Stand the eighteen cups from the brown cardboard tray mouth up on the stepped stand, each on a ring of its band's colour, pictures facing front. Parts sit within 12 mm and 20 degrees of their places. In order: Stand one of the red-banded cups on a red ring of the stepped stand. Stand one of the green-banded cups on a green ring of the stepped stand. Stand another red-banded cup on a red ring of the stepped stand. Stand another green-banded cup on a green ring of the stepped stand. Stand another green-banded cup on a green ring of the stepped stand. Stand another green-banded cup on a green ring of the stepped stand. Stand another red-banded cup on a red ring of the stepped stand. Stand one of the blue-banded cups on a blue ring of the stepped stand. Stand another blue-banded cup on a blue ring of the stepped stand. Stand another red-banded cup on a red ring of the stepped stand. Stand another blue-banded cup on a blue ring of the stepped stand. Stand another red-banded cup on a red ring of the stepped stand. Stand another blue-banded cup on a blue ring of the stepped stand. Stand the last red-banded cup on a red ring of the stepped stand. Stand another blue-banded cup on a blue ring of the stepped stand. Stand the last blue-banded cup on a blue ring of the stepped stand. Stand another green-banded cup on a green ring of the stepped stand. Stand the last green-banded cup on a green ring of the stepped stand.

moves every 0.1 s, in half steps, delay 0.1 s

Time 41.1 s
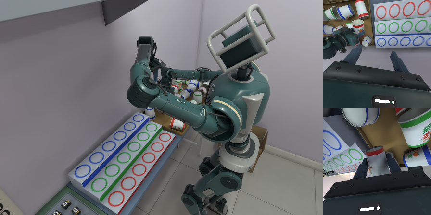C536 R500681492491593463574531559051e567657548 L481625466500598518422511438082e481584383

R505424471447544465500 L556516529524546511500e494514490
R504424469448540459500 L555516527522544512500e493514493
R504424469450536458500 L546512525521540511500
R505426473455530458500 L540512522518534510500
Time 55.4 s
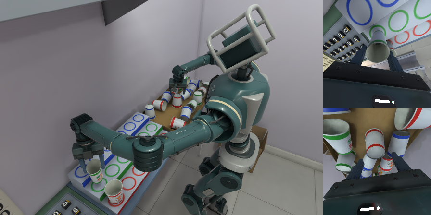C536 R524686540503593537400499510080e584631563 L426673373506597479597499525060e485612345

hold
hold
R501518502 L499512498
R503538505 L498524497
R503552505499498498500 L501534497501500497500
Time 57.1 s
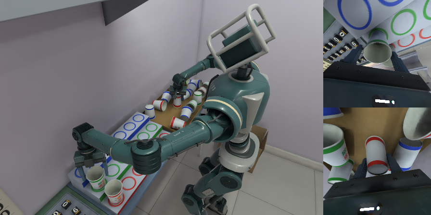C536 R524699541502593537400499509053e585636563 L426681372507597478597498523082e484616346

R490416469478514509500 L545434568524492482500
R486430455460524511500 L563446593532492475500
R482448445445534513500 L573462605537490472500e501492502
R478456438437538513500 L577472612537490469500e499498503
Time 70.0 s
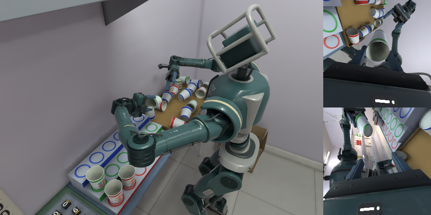C536 R510654512486538408458581540080e593644563 L483648455562541567529409529059e480616352

R526552613566476515500e510462508 L439532413436472493500
R527550618567472512500e504462507 L437530410437470494500
R528548617566470511500 L437530410441468497500
R528546617565468506500 L435530411443464500500e511482491
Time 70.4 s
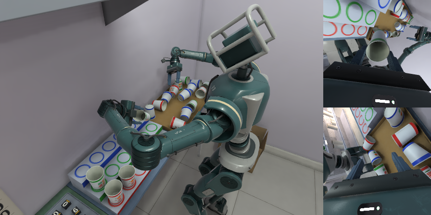C536 R516665536492576435441548564080e595635565 L469654436553566554513431571059e484613347

R527544618565466502500 L435528411443462503500e509488492
R528542620564464500500 L435526411446460503500e506502491
R529542621563462496500 L434528409448456507500e506500491
R528540620563462491500 L435530408450454510500
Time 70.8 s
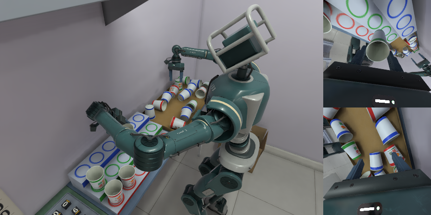C536 R523675562501597477423515562080e597631566 L455660416539585536488466593059e486611344

R526536616560462486500 L437530414454456513500
R523534613556464484500 L440534419459458514500e501508497
R518528593542472488500 L459540446474472511500
R516520570527482490500 L478544469485486507500
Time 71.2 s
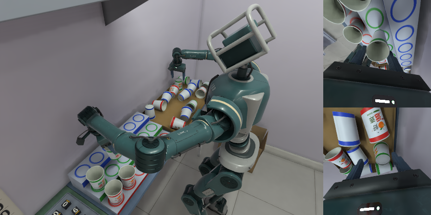C536 R528682584509598516411501545080e598630566 L443666400525595518462493592059e487611343

R510512539516492495500 L490528488
hold
hold
hold
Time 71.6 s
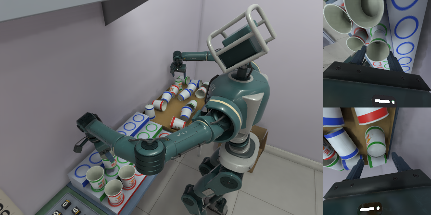C536 R531686597512593535406499535080e599631566 L438673393520597511453500588059e487613343

hold
R496520498497500499500 L501510502
R494540494 L503522501499500498500
R495552496 L502530499
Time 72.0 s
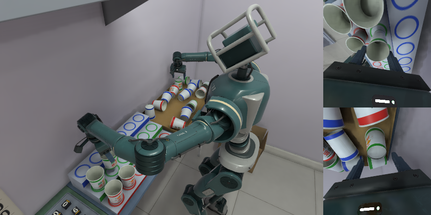C536 R531687597512593534406499535080e599632566 L438674394519597511453499588059e487613343

R499554498498500501500 L502532499499500498500e493514504
R499546498 L500530500499500498500e495516503
R500534500500500500470 L500524500499500498523
R500518500 L500514500
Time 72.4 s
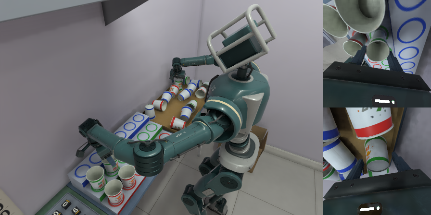C536 R530699596512594533406500535080e597635565 L439681393521597510453501588060e486616344

hold
hold
hold
hold
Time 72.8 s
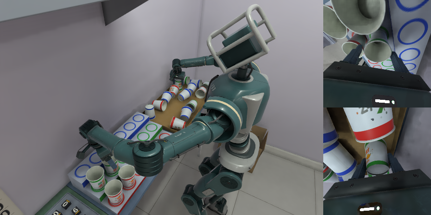C536 R530700596512594533406500535058e597636565 L439682393521597510453502588082e486616344

R500494500 L500496500
R500474500 L500480500
R499446498498500501500 L501462502
R499416494493502504500 L510446515504494495500
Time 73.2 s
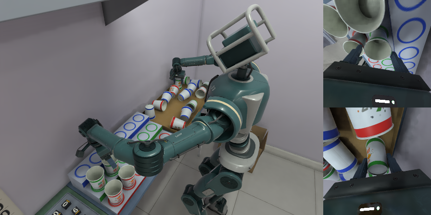C536 R530697596512594533406500535052e597636565 L439679394521597510453501588082e486616344

R496398482484506508500 L522438531508486490500
R487404449471510514500 L536444553514476484500
R481420417458514517500 L549456571517470478500
R474442394452516518500 L556464578516470473500
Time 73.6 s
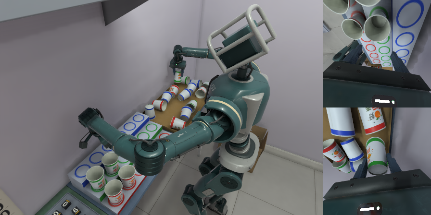C536 R529678590507598521408498539052e599629566 L443668400526595518444500583082e486614343

R471458379450516517500e503494501 L559470583517470471500
R471470374448516516500 L558474582517470471500
R469472371446516515500 L559474583516470469500e498496504
R469474371446516512500 L556474583515472467500e495494508
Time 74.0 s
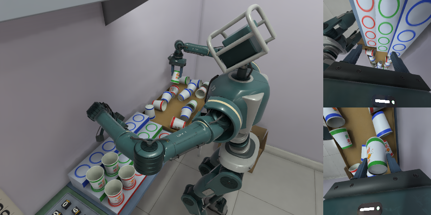C536 R522667562492598480414503550052e600628566 L457660420540583539425505566082e486614344

R469472371446516512500 L558472584514472465500
R469472371445516511500 L556474583513474464500
R470470373446514508500 L555474581513476464500
R470470373446512508500 L555474581512478462500
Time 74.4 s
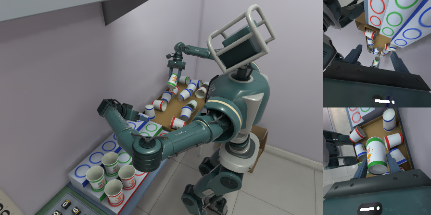C536 R516660535480582446419517556052e600632566 L470655438550567555417520551082e485614346

R470468373443512507500 L556472583511480460500
R472468376445512506500e491532494 L555472581511480460500e484498524
R472468376444510505500e485536491 L555472581511482460500
R472468380446508503500 L551474574507484462500
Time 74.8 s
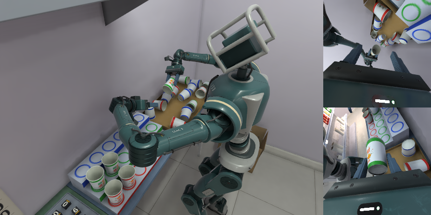C536 R509653508471553420422535551052e598639565 L482648456558546568419542541082e481614350

R473470389450506503500 L546478566507488465500
R478476408463506502500 L537484555506492475500
R485484434479504501500 L525488541504496488500
R493492462491502501500 L514492522
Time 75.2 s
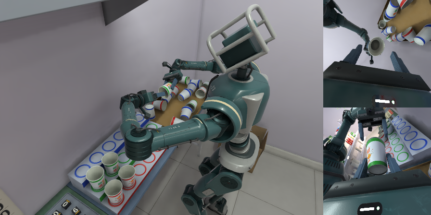C536 R504647486467526409423548541052e593647562 L492644469561530573427557537082e478615357

L504498507502498499500
R499500498498500501500
hold
hold
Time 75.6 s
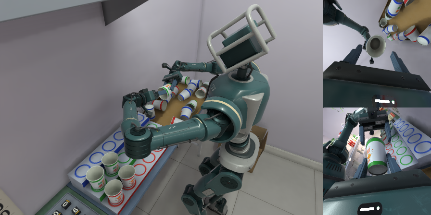C536 R504646483467523409423549540052e591649561 L493643470561529574427558537082e477615358

L510504505
L521506511498500501500
L526508519
L524510523498498501500
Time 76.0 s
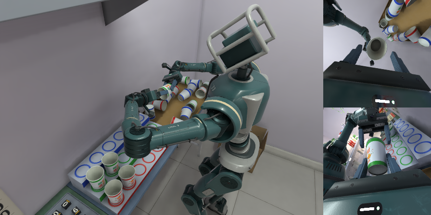C536 R504646483467523408423549540052e591649561 L496644472560529574427558537082e477615359

L521510522
L514508519498500501476
L509504511
L502502503500500500500
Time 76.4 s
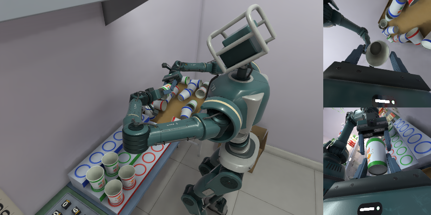C536 R504646483467523409423549540052e591649561 L500646476560530574427558536077e475614363

hold
hold
hold
R500502500500500500523
hold
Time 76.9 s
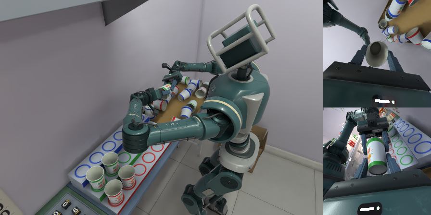C536 R504646483467523408423549540051e591649561 L500646477560530574427558536060e475614363

R500500500
hold
hold
hold
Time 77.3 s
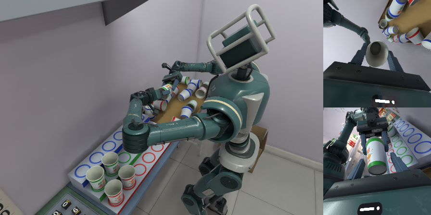C536 R504646483467523408423549540074e591649561 L500646477560530574427558536060e475614363

R502500503 L498498497
R505496516 L486492481
R513494532502500499500 L471490461499500503500
R525506548509498499500 L454500442494504520500
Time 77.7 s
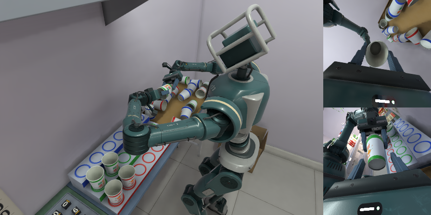C536 R505645485467523408423549540074e592649561 L498645474560531574426558536060e476614362

R538524557520496497500 L444514429488508541500
R546540558535494495500 L441524424482514554500
R551550555548490494500 L440532422478520563500
R553558551551488491500 L437536422475524565500
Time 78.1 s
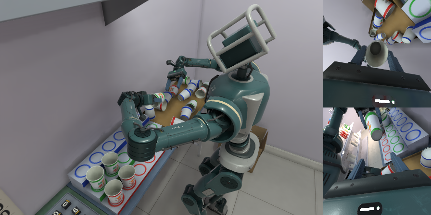C536 R513652497471541414422543547074e600645564 L486648459551555566414536537060e481611353

R553560551553486490500 L437538422472526565500
R552558550552484489500 L438536423470528561500e512474493
R553558551552482489500 L437534422468532558500e510476496
R553560551551480487500 L436534420466536555500e508482497
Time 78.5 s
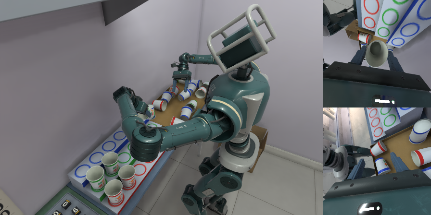C536 R525664508483573434420529552074e605638565 L472656442529585544414503551060e484606349

R555558553550480485500 L435534418463538554500e505492497
R553554551549480484500 L436532420458538550500e501502497
R555554553549480484500 L436530420456538546500
R551550551544480484500e498492501 L438532423456538542500e497510499
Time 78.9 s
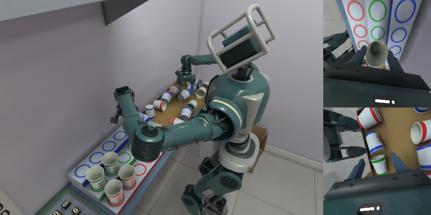C536 R537677520500594465415519549074e607635566 L458663424501599513433491573060e485605348

R546542544539482483500 L445534431457534537500e494516501
R537534533528486487500 L462540451468524525500
R528528525516492492500 L479542473484512512500
R516516514 L493528488493506504500
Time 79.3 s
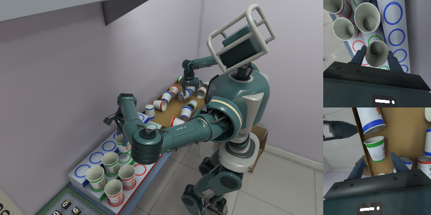C536 R546686529513599490411516543074e607634566 L448671412479597490450499587060e484607348

R505504504
L500502500
hold
R500504500 L500502500
R503528498 L497510499501500502500
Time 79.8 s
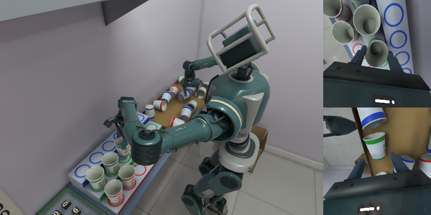C536 R548687530514599492411516543074e609634566 L447673411478597488452500588060e484609348

R507556496 L496520498
R510572494 L497528499500498504500e498518497
R513574494 L497532499e496524498
R511560495 L497530499e497512499
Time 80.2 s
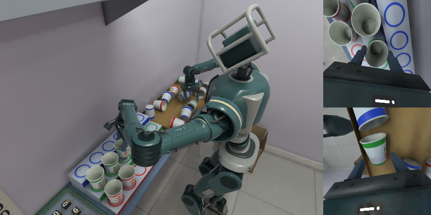C536 R549698529514599491411516543074e609638565 L446677410476596488451498587060e484611348

R508542497500500500476 L497522499500500500522e496506505
R503522498 L500512500
hold
hold
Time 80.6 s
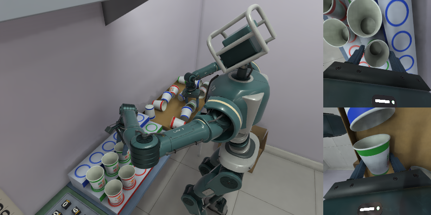C536 R551707528514599491411517543063e610641565 L446682410475596488451498587074e483613348

R498496501 L500494500
R494472501 L501470502
R489442502 L505442508502500496500
R481412500496504505500 L529430539511498484500
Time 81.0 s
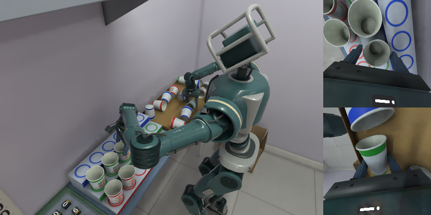C536 R550705528514599491411517543052e610640565 L446679410475596488451498587082e484612348

R470392490490512511500 L556430574519494467500
R453396466483522518500 L573444598523492457500e479464549
R434410435475528525500 L583456611525492454500
R423428414472530527500e460494499 L586462614525492454500
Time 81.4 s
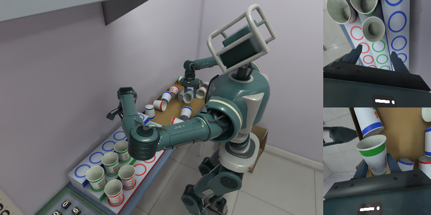C536 R545686527507599486413513548051e609634566 L455666421492600498448498586082e481607353

R417442401471530525500e451496500 L588464615524492452500
R416452397467530523500e439508493 L588464617526492451500
R418460396466528521500e441518492 L587464616524494452500
R419464393464528522500 L587462616523494450500
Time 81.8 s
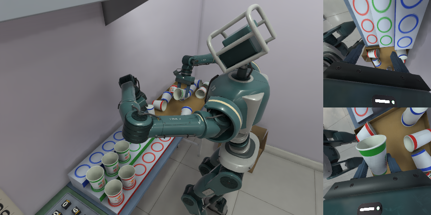C536 R526670505481592465425510565051e598634566 L476657449530594518443502582082e476604366

R425470396466526521500 L581464607522494453500
R440482412474518514500 L565470589517494463500
R460492436485510507500 L548480565511496476500
R478500464493504504500 L525490536
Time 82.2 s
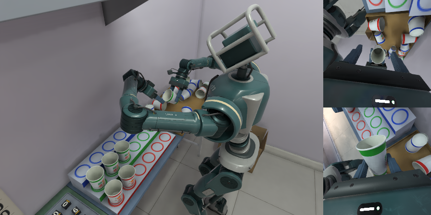C536 R511664484462578450435517575051e584639562 L493649471557576532442509581082e472607380

L507498512
L501498502
hold
L502502499
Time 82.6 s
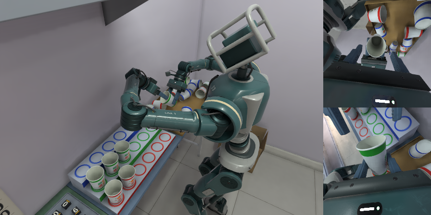C536 R508663479460576448436518575051e581640561 L496648476560572534442510581082e471608383

L508510502502498499500
L518518503503496498500
L523524507505498497500
L525528510503498498500
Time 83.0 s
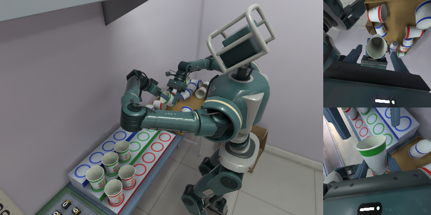C536 R508663480460576448436518575051e581640561 L498650476560571536441509580082e471609382

L522524512
L515518509500500500476
L508510505
L504504502
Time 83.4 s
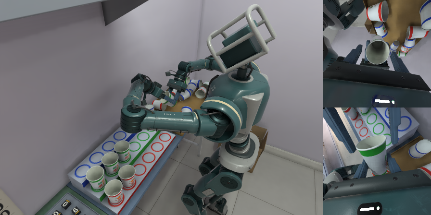C536 R508663480460576448436518575051e581640561 L503655478561570538440509580081e471611383

hold
L502500499
hold
R498500501500500500523
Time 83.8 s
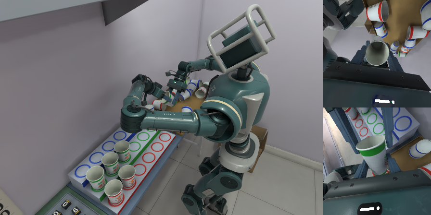C536 R508664479460576448436518575050e581640561 L503655479560570538440508580060e471611384

hold
hold
hold
hold
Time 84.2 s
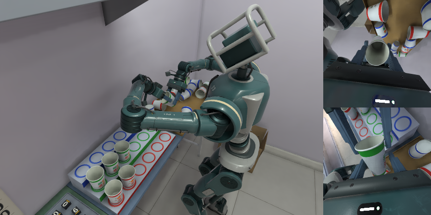C536 R508663480460576448436518575070e581640561 L503655478561570538441509580060e471611383

hold
R502498499 L496498498
R504488502 L481482488
R505478508 L464468476504504502500
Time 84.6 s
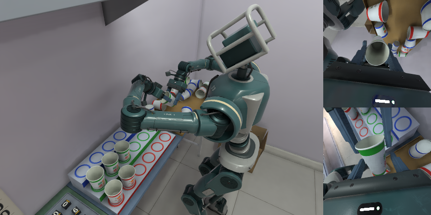C536 R508663480460576448436518575073e581640561 L503655478561570538441509580060e471611383

R507468512 L454478460513522518500
R511460514501502497500 L451496453524542535500
R515452517503510489500 L455508450532554544500
R519456519504518481500 L459514453533560545500e506500472
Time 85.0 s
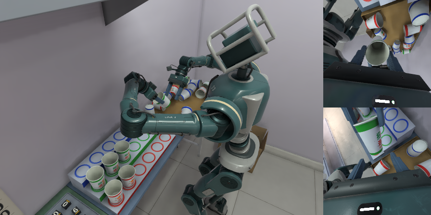C536 R510655483460576449438519576073e582637562 L492651469556576534459489591060e472611377

R524480511507524474500 L462516455528564544500
R528508504507528470500 L462518455526568545500
R526534496508530471500 L463520457524570542500
R521546492511530472500 L462520455523570540500
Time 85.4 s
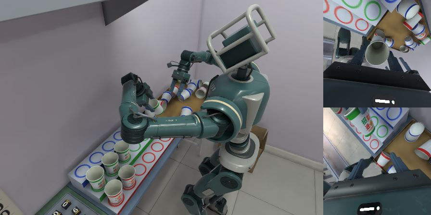C536 R515653484468586460458525587073e580630562 L484655459544586527514464592060e473612372

R517550489511530472500e464490485 L462520455520572539500
R514552489512532474500e465490486 L463520457516574537500
R512552490511532476500e461500479 L463520457512576535500
R514550492514532477500e461502479 L465520456511576533500
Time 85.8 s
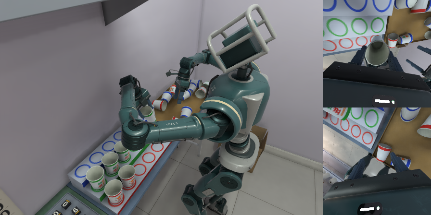C536 R519664482478594473485524596073e573628559 L476659450530593519569465564060e474614367

R512550490515534479500 L464520454509578532500
R513548487516534480500 L463520457506578532500
R514550489514534482500 L463522457503580527500
R512546493515532483500 L463522457500580526500
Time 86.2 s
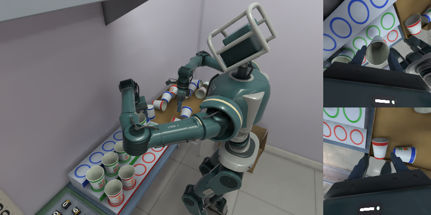C536 R522675479489599488513513598073e563629554 L468664440516598510598483511060e475615362

R510540494515528486500 L465524456496578524500
R511534491511522488500 L467526459495574522500
R506530491507514493500 L476536470495554515500
R506524494503508498500 L486542481495532508500
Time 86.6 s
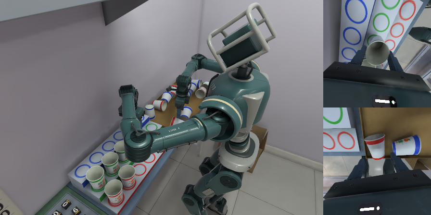C536 R524684478498600499532502595073e556632548 L460669431502600503590499457060e477618358

R504514495 L492528491498514504500
R502504499500500500500
hold
L500500500
R500504500 L500502500
